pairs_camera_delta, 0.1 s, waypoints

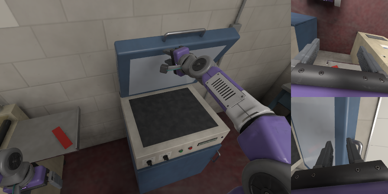R 94 -173 597, -36 -44 82, -27 -80 -54, 35. L -363 327 503, 0 72 69, -96 20 -21, 94. Camera 812, 0 -72 -69

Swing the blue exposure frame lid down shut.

R: position x=+40 y=-49 z=-9 rotation rx=-1.3 ry=-0.3 rz=+3.6 | L: position x=+0 y=+0 z=+0
